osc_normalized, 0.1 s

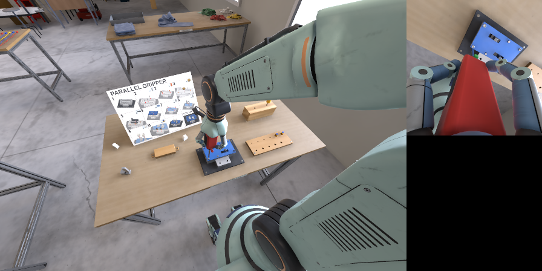R 311 57 196, -1 3 -100, -1 -100 -3, 42, tips 0 -32 146, 25 15 146, -22 13 145. Base. Camera 41 187 658, 55 -19 -81, -32 -95 0

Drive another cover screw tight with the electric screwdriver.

[0.002, -0.001, -0.016, 0.000, 0.000, 0.000, 0.61, 0.000, 0.000, 0.000, 0.000, 0.000, 0.000, 0.000, 0.000, 0.000, 0.000, 0.000, 0.000]
